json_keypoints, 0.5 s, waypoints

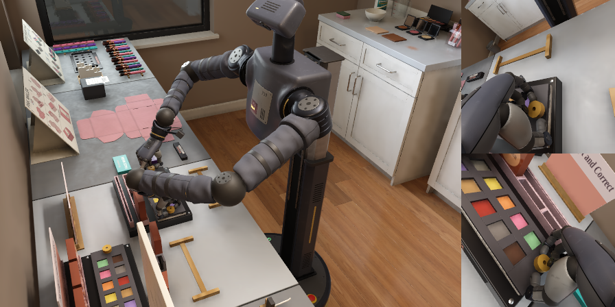R 468 -210 39, -1 0 -100, 91 42 -1, 18, tips 17 24 106, 17 70 107, 6 44 68, -10 41 60, -21 40 54. L 471 44 41, 0 1 -100, 88 47 1, 18, tips 17 -24 106, 17 -69 107, 6 -44 66, -9 -41 58, -22 -41 52. Base. Camera 727 1104 1019, -34 -75 -56, -91 41 1
{"right": {"points": [469.0, -209.2, 159.4, 450.9, -217.6, 39.5, 485.2, -201.8, 39.2], "thumb": [16.6, 23.9, 106.3], "index": [17.1, 69.6, 107.4], "middle": [6.3, 43.9, 67.7], "ring": [-10.0, 40.7, 59.6], "little": [-21.4, 39.6, 54.1]}, "left": {"points": [470.5, 42.6, 161.5, 487.8, 52.7, 41.7, 454.3, 35.1, 41.3], "thumb": [17.5, -24.0, 106.3], "index": [17.0, -69.3, 107.1], "middle": [6.3, -44.3, 65.5], "ring": [-9.5, -41.3, 58.1], "little": [-22.1, -40.8, 52.0]}, "base": [0.0, 0.0, 0.000]}

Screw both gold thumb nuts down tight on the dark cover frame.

{"right": {"points": [470.1, -210.7, 160.1, 461.6, -228.3, 40.2, 478.2, -193.8, 40.0], "thumb": [16.6, 23.6, 106.3], "index": [16.6, 70.0, 107.5], "middle": [6.3, 43.6, 74.0], "ring": [-10.0, 40.5, 65.1], "little": [-21.8, 39.7, 58.5]}, "left": {"points": [471.9, 45.1, 161.0, 479.5, 62.9, 41.0, 465.4, 27.6, 40.9], "thumb": [17.9, -23.6, 106.3], "index": [16.6, -69.2, 107.0], "middle": [6.3, -43.3, 74.3], "ring": [-9.9, -39.8, 65.2], "little": [-21.4, -39.5, 58.0]}}
